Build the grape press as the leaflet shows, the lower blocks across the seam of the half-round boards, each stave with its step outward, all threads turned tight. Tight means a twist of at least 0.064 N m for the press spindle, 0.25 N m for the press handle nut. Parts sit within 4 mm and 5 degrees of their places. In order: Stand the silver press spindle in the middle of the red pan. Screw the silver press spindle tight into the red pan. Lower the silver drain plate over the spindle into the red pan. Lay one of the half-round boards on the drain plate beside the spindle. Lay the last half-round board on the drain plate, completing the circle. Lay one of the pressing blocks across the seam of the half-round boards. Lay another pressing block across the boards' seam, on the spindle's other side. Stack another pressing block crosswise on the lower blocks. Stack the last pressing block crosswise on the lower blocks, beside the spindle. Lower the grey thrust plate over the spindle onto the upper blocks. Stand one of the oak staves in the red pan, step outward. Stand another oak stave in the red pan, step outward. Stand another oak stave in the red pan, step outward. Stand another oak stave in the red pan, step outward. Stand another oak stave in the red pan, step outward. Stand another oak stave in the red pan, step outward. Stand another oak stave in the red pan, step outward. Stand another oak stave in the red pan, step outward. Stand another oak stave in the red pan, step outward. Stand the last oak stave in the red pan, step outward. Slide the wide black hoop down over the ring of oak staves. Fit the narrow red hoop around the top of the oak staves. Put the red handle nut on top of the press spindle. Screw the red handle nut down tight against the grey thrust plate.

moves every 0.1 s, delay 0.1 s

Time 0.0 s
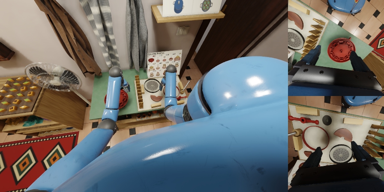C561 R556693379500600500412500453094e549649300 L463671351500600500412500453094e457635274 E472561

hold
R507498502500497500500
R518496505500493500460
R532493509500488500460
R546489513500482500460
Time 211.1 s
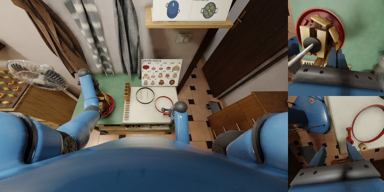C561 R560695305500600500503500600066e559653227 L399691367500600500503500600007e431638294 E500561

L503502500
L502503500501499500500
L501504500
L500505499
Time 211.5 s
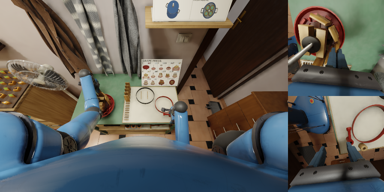C561 R560695305500600500503500600066e559653227 L400692368500600501502499600007e431638294 E500561

L500505499
L500505500
L500504499
L500504499
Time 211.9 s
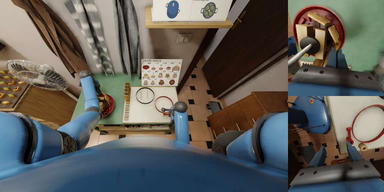C561 R560695305500600500503500600066e559653227 L400695367501600501502499600007e431638293 E500561

L500504499
L500504499
L500504499
hold
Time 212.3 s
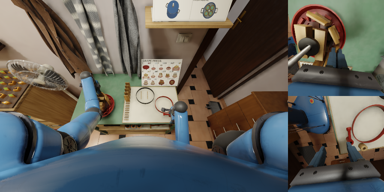C561 R560695305500600500503500600066e559653227 L400697367500600501502499600007e431639293 E500561

L500500500
hold
hold
L500500500500500500511
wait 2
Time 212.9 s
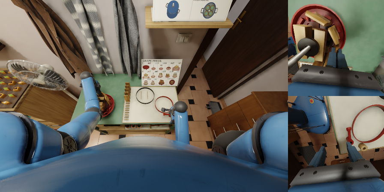C561 R560695305500600500503500600066e559653227 L400697367500600501502499600007e431639293 E500561

hold
hold
hold
L500494499
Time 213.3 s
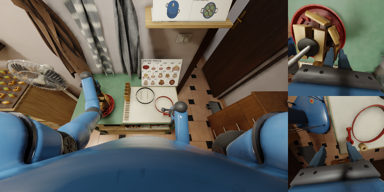C561 R560695305500600500503500600066e559653227 L400697367500600501502499600018e431639293 E500561

L500483499
L508478500
L521479501
L535484500499500500503
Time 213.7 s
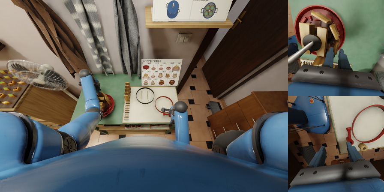C561 R560695305500600500503500600066e559653227 L403690367500600501502499600018e432639293 E500561

L547490500
L556498498499499500500
L559503496
L560507494
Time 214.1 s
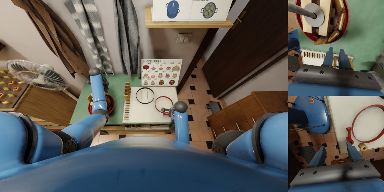C561 R560695305500600500503500600066e559653227 L424687367500600500501500600021e440642290 E500561

L560510493
L558510493
L555509493500499500500
L545509495
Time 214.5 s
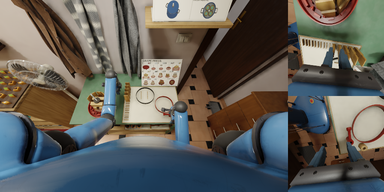C561 R560695305500600500503500600066e559653227 L451691364500600500501500600021e450646285 E500561

L531509496
L517507498500500499500
hold
hold
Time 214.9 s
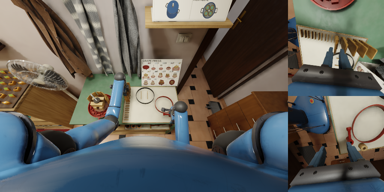C561 R560695305500600500503500600066e559653227 L463695362500600500500500600021e455646283 E500561

L500499500
hold
L501505499
L501516499500499500500
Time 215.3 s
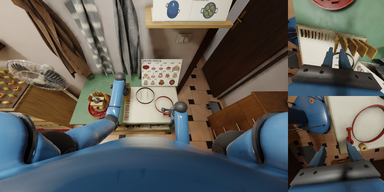C561 R560695305500600500503500600066e559653227 L463695362500600500500500600021e455646283 E500561

L501522499500498500500
L501523499
L500517499
L500507500
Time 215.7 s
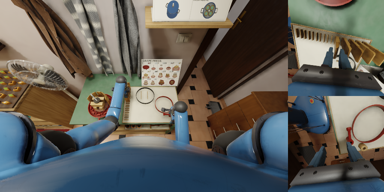C561 R560695305500600500503500600066e559653227 L463704362500600500498500600021e455647282 E500561

hold
hold
L500500500500500500478
hold
hold
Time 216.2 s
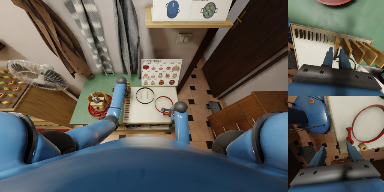C561 R560695305500600500503500600066e559653227 L463705362500600500498500600021e455647282 E500561

hold
hold
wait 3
L499489499
L497478497500496500500
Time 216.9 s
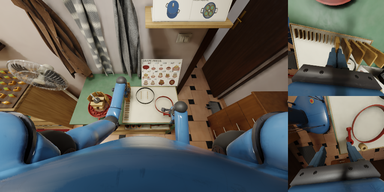C561 R560695305500600500503500600066e559653227 L463705362500600500498500600007e455647282 E500561

L488477488501480500500
L479481477501464499500
L473484471501455499500
L469487469501451499500
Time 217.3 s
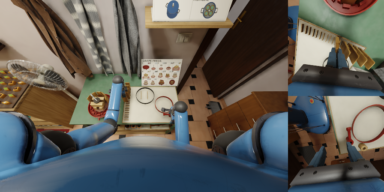C561 R560695305500600500503500600066e559653227 L459697358500600501477499597007e453649276 E500561

L468488470501449498500
L469487471500449497500
L469488472500450497500
L468490472501450498500
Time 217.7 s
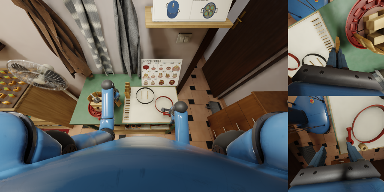C561 R560695306500600500503500600066e559653227 L445690344502600504412500547007e450653264 E500561

L468492471500450498500
L467494470500450498500
L466497473500450499500
L464500478499449499500
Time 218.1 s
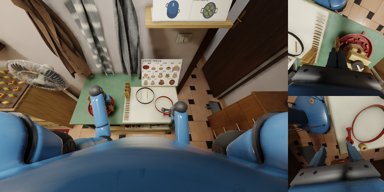C561 R560695305500600500503500600066e559653227 L430686331502600507404503472007e449654254 E500561

L460503486498449498500
L457505493498451498500
L458505500497456499500
L461506505496462499500
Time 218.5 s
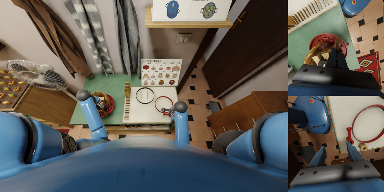C561 R560695306500600500503500600066e559653227 L413688324500600505451504413007e447654254 E500561

L470506507497471499500
L480506506498481500500
L490503503499491501500
hold
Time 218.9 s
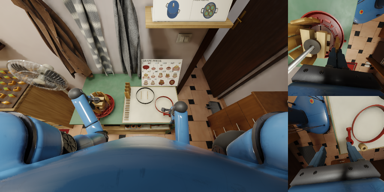C561 R560695305500600500503500600066e559653227 L399691326501600500495500400007e441653261 E500561

hold
hold
L500500500
L500502500
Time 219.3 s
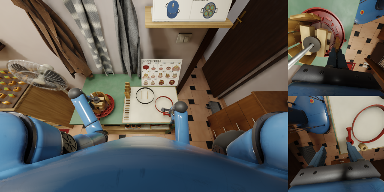C561 R560695305500600500503500600066e559653227 L398691326500600500497500400007e441653262 E500561

L500504500
L500505500
L500504500
L500504500
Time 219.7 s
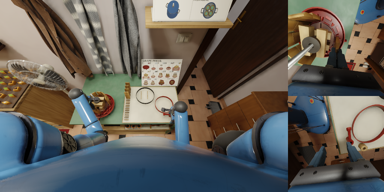C561 R560695305500600500503500600066e559653227 L398692326500600500497500400007e441653261 E500561

L500505500
L500505500
L500504500
L500504501
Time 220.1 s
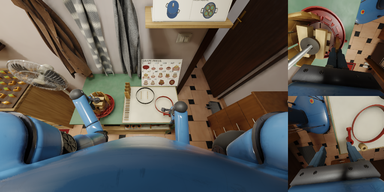C561 R560695305500600500503500600066e559653227 L398694326500600500497500400007e441653261 E500561

L500504501
L500504501
L500504501
L500503500
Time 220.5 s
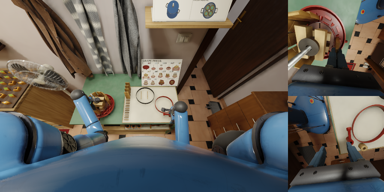C561 R560695305500600500503500600066e559653227 L398697327500600499497499400007e441653261 E500561

hold
hold
hold
L500501501500499500511
hold
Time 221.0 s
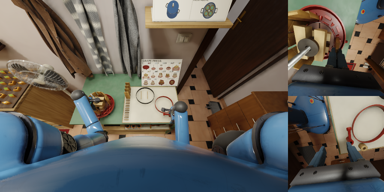C561 R560695306500600500503500600066e559653227 L398697327500600500497500400007e441653261 E500561

hold
hold
L500493499
L500482499
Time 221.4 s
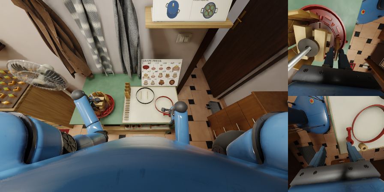C561 R560695305500600500503500600066e559653227 L398698327500600499497499400018e441653261 E500561

L506478505501500500500
L517481513501500500500
L529486522501500500503
L538490529502500501500
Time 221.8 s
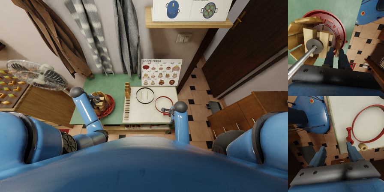C561 R560695306500600500503500600066e559653227 L400690328500600500497500400018e441652263 E500561

L545494532
L549497534500499499500
L551500535
L552503536499499499500
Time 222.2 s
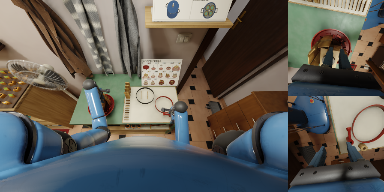C561 R560695305500600500503500600066e559653227 L421687343499600502498502400021e444651269 E500561

L552507535
L551510536
L550511534500499499500
L548511533
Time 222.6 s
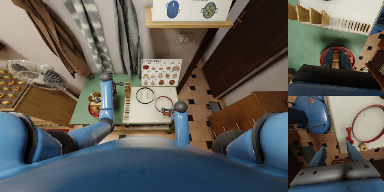C561 R560695305500600500503500600066e559653227 L444689359499600500499500400021e449648280 E500561

L540510527
L527509519
L515506511
hold
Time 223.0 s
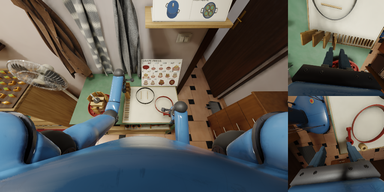C561 R560695305500600500503500600066e559653227 L461694370500600500500500400021e455642291 E500561

L501500500
hold
L500500500
L500506500
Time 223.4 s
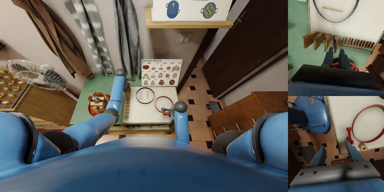C561 R560695305500600500503500600066e559653227 L463695371500600500500500400021e456642292 E500561

L499516500499499500500
L499523500
L500523500
L500517499
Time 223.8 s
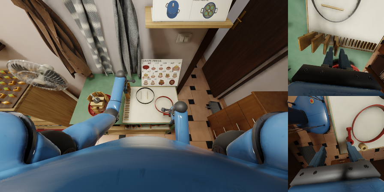C561 R560695305500600500503500600066e559653227 L462701372500600499501499400021e455642292 E500561

L500507500
L500501500
hold
L500500499500500500478
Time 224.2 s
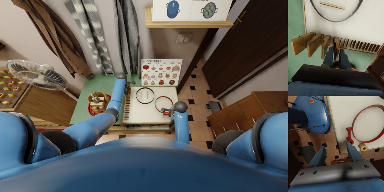C561 R560695305500600500503500600066e559653227 L462705372500600500501500400021e456642292 E500561

hold
hold
hold
hold
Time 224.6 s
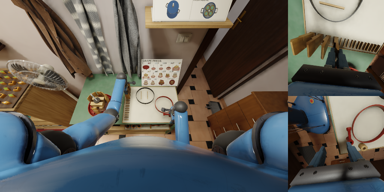C561 R560695305500600500503500600066e559653227 L462705371500600500501500400008e455642292 E500561

hold
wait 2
L500489500
L497479498501504500500
L485477487501520499500
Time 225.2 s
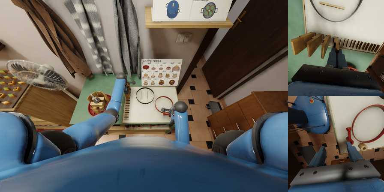C561 R560695305500600500503500600066e559653227 L462704371500600500501500400007e455642292 E500561

L471480474501536499500
L463481468503545500500
L460482467505548500500
L461485466504549500500
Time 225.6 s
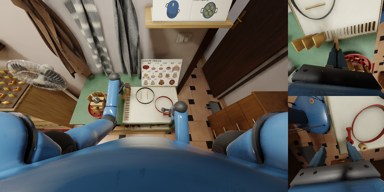C561 R560695305500600500503500600066e559653227 L452694362502600503455504411007e451647281 E500561

L462489465503549500500
L463494466501548499500
L463498469499548499500
L464501477498545502500
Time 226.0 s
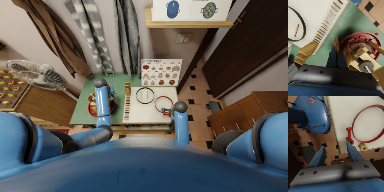C561 R560695306500600500503500600066e559653227 L435689347507600506407508465007e447652269 E500561

L466502485499541505500
L473504493499532506500
L482505498499521505500
L491503500500511504500
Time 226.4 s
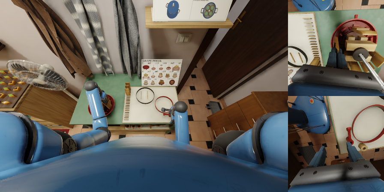C561 R560695305500600500503500600066e559653227 L422690340505600501402504520007e444652267 E500561

L497501500
hold
hold
L500501499
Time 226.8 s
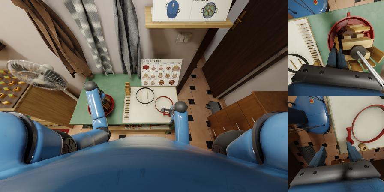C561 R560695305500600500503500600066e559653227 L418691340500600500406500534007e444652267 E500561

L501503500
L501504500501499500500
L501504500
L500504500
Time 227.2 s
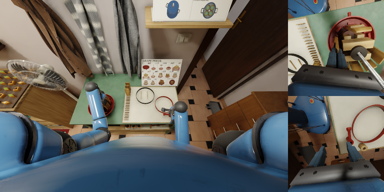C561 R560695305500600500503500600066e559653227 L419693340500600501406500533007e444652266 E500561

L500504500
L500504500
L500505500
L499505500
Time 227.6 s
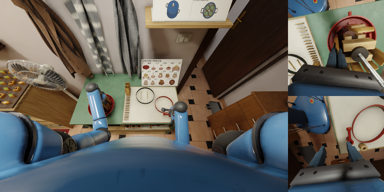C561 R560695305500600500503500600066e559653227 L419694340500600501406500533007e444652266 E500561

L499504500
L499504500
L499504500
L500504500
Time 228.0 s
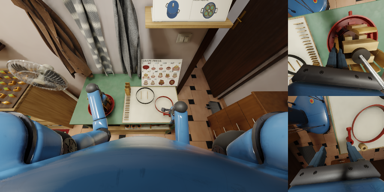C561 R560695305500600500503500600066e559653227 L418697340500600501406500533007e444652265 E500561

hold
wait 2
L499501500500500500511
hold
hold
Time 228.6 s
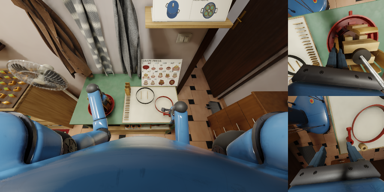C561 R560695306500600500503500600066e559653227 L418697340500600501406500533007e444652265 E500561

hold
hold
hold
L501494500
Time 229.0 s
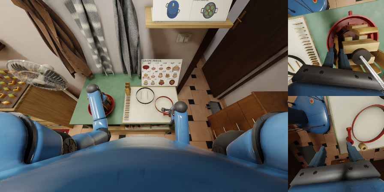C561 R560695305500600500503500600066e559653227 L418698340500600501406500533018e445652265 E500561

L501483500
L504478504500495500500
L513481511499484500500
L523487520498471500503
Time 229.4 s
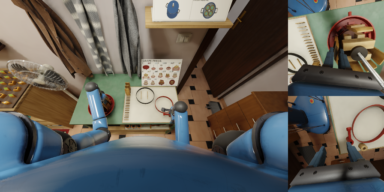C561 R560695306500600500503500600066e559653227 L419692341500600501405500530018e444652267 E500561

L532494528498460500500
L537499534498454500500
L539503536500452500500
L539506537501452500500
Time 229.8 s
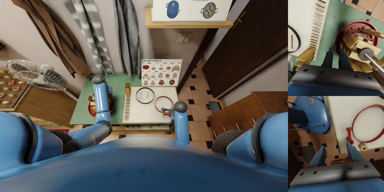C561 R560695305500600500503500600066e559653227 L432689352500600498403500474021e446649277 E500561

L539506537501451500500
L539506537501450500500
L539506537501450500500
L536506535501454500500
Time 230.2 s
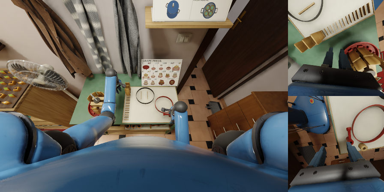C561 R560695305500600500503500600066e559653227 L450692369500600499447499415021e451643290 E500561

L527506526501466500500
L517506517501478500500
L507503508501489500500
L501500502
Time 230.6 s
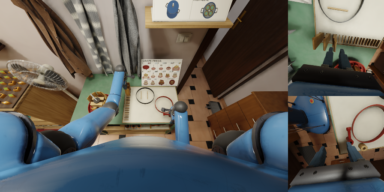C561 R560695305500600500503500600066e559653227 L462694380500600499498499400021e456636301 E500561

hold
hold
hold
L500502500
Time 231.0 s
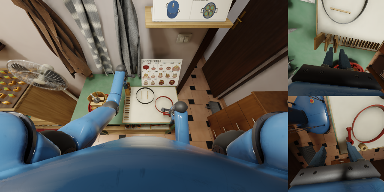C561 R560695306500600500503500600066e559653227 L463694381500600500501500400021e456635302 E500561

L500511500501500500500
L500521499
L500524499
L500520500
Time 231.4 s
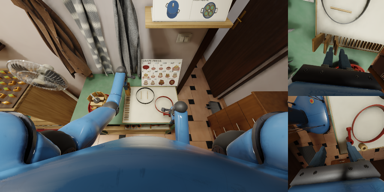C561 R560695305500600500503500600066e559653227 L462700381500600500501500400021e456636301 E500561

L500512500
hold
hold
L500499500500500500478
